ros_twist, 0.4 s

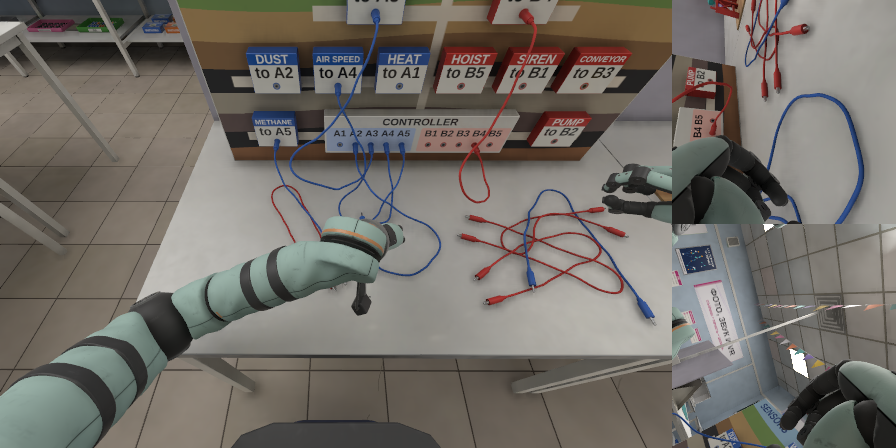R 413 -310 259, 54 68 -50, -4 61 79, 7, tips 15 26 90, 15 54 91, 5 36 62. L 476 -71 53, 45 22 -86, -44 90 0, 7, tips 14 -26 91, 15 -54 92, 5 -36 62. Base. Head 0 41. Camera 183 -2 507, 60 0 -80, 0 -100 0

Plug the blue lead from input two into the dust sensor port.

right_twist: {linear: {x: 0.000, y: 0.000, z: 0.000}, angular: {x: 0.00, y: 0.00, z: 0.00}}
right_gripper: {position: 0.007}
right_thumb: {thumb_x: 0.000, thumb_y: 0.000, thumb_z: 0.000}
right_index: {index_x: 0.000, index_y: 0.000, index_z: 0.000}
right_middle: {middle_x: 0.000, middle_y: 0.000, middle_z: 0.000}
left_twist: {linear: {x: 0.002, y: -0.006, z: -0.104}, angular: {x: 0.00, y: 0.00, z: 0.00}}
left_gripper: {position: 0.007}
left_thumb: {thumb_x: 0.000, thumb_y: 0.000, thumb_z: 0.000}
left_index: {index_x: 0.000, index_y: 0.000, index_z: 0.000}
left_middle: {middle_x: 0.000, middle_y: 0.000, middle_z: 0.000}
cmd_vel: {linear: {x: 0.000, y: 0.000}, angular: {z: 0.000}}
head: {pan: 0.00, tilt: 0.00}
